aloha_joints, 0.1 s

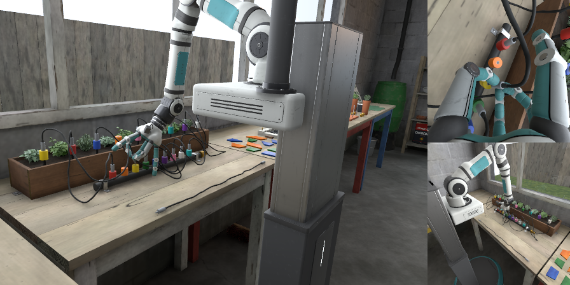R joints 4 55 115 94 37 -75, 536 120 82, 22 59 -78, 94 -34 1, 10, tips 0 -12 132, 89 -29 145, 6 11 133, -7 12 133, -97 -31 142. Torso joints 872. Base. Camera -383 826 455, 59 -77 -25, -78 -62 5
[0.070, 0.960, 2.007, 1.641, 0.653, -1.307, 0.06, 0.000, -0.012, 0.132, 0.089, -0.029, 0.145, 0.006, 0.011, 0.133, -0.007, 0.012, 0.133, -0.097, -0.031, 0.142, 0.872, 0.000, 0.000, 0.000]

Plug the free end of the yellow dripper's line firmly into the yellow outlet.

[0.072, 0.979, 2.003, 1.672, 0.656, -1.349, 0.00, 0.000, -0.004, 0.126, 0.089, -0.029, 0.145, 0.003, 0.004, 0.128, -0.004, 0.005, 0.128, -0.096, -0.031, 0.142, 0.872, 0.000, 0.000, 0.000]
